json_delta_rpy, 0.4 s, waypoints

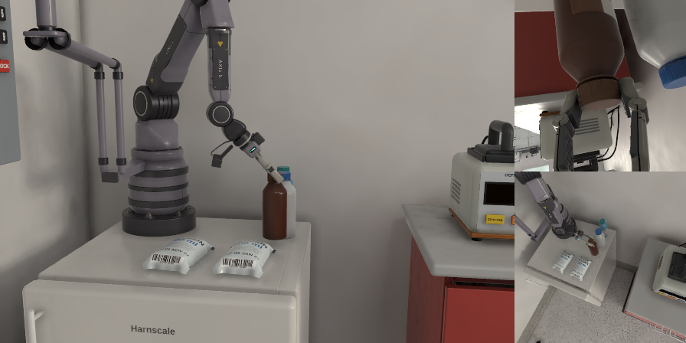R 337 -129 179, 63 22 -74, -33 94 0, 34. Camera 484 -1396 406, -15 97 -17, 99 15 0

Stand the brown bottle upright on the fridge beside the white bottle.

{"arm": {"position": {"x": -0.2, "y": -0.1, "z": -12.3}, "rotation": {"roll": 0.0, "pitch": 0.1, "yaw": -0.1}, "grip": 0.00}}
